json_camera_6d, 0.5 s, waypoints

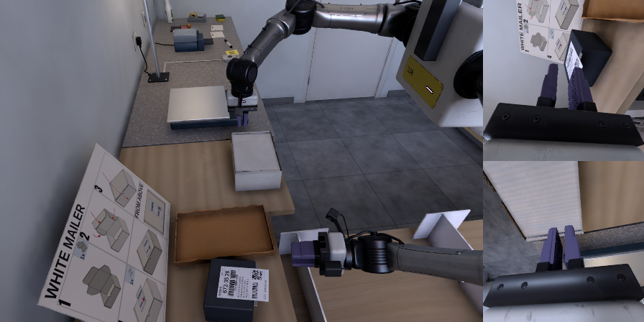R 2 -137 1029, 0 76 65, -100 5 -6, 8. L 127 214 700, -99 5 15, 14 76 63, 19. Camera 741, 0 -76 -65
{"right": {"position": [0.002, -0.137, 1.029], "rotation": [0.079, 0.645, -0.760, -0.997, 0.052, -0.060], "gripper": 0.008}, "left": {"position": [0.127, 0.214, 0.700], "rotation": [0.079, -0.646, 0.759, 0.138, 0.761, 0.634], "gripper": 0.019}}

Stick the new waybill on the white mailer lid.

{"right": {"position": [0.002, -0.136, 1.029], "rotation": [0.080, 0.645, -0.760, -0.997, 0.052, -0.061], "gripper": 0.009}, "left": {"position": [0.117, 0.260, 0.670], "rotation": [0.079, -0.646, 0.760, 0.139, 0.762, 0.633], "gripper": 0.030}}
